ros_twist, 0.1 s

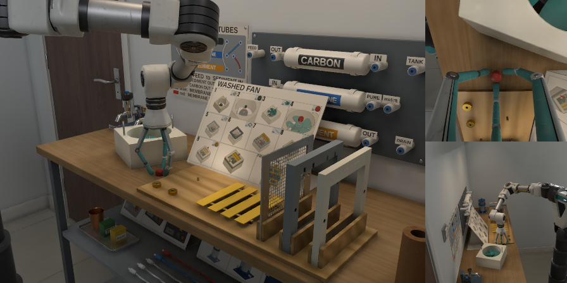R 413 -309 15, 0 0 -100, 64 -77 0, 37, tips 0 -25 200, 22 12 200, -21 13 199. Base. Camera -600 -951 513, 86 39 -32, 41 -91 -1

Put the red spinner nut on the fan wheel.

twist: {linear: {x: 0.000, y: 0.000, z: 0.000}, angular: {x: 0.00, y: 0.00, z: 0.00}}
gripper: {position: 0.033}
thumb: {thumb_x: 0.000, thumb_y: 0.031, thumb_z: 0.000}
index: {index_x: -0.031, index_y: -0.021, index_z: 0.001}
middle: {middle_x: 0.020, middle_y: -0.011, middle_z: 0.001}
cmd_vel: {linear: {x: 0.000, y: 0.000}, angular: {z: 0.00}}
